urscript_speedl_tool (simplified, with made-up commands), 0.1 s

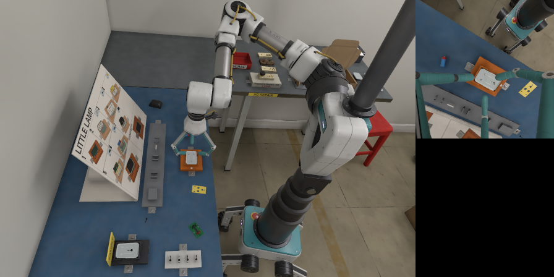R 33 826 655, 0 100 0, 7 0 -100, 53, tips 0 -33 174, 28 17 174, -29 16 174. Base. Camera 864, 9 74 66, 99 -12 0

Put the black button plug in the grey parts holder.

speedl(in_tool([-0.026, 0.042, -0.010, -0.01, 0.00, 0.35]), a=5)
rq_move(187)
set_thumb([0.000, 0.061, -0.061])
set_index([-0.051, -0.032, -0.060])
set_middle([0.050, -0.031, -0.059])
set_base([0.000, 0.000, 0.00])
